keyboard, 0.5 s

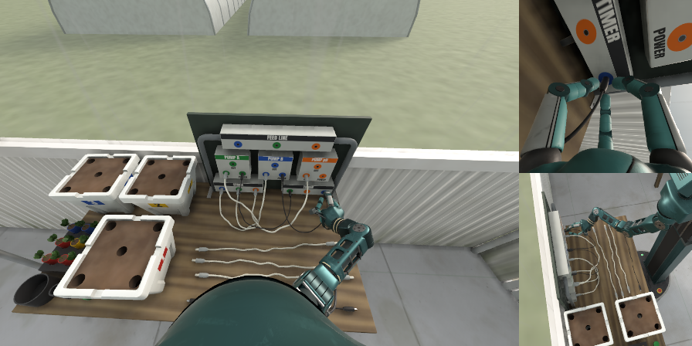R 300 682 465, 8 23 97, 77 -63 8, 24, tips 0 -20 152, 18 10 153, -17 10 153. Base. Camera 1519, 0 74 67, 100 0 0

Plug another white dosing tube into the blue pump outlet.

> a29 r64 s47 k2 l2 x1
